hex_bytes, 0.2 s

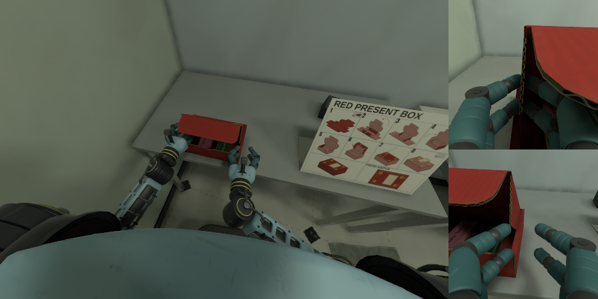R 72 470 281, 16 25 95, 99 -4 -15, 29, tips 19 -23 131, 19 22 131, -19 22 131, -19 -22 131. L -157 475 411, 25 9 97, 97 -2 -25, 0, tips 19 6 129, 19 -7 130, -19 -9 130, -19 4 130. Base. Head 8 58. Camera 1372, 0 85 53, 100 0 0

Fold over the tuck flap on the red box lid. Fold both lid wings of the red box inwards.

8308C783B8DB6C27A1AE88007E080080081E80180081A8008007D88008028057FD800800800FFF800800800800800800800800800800800800800800800800800
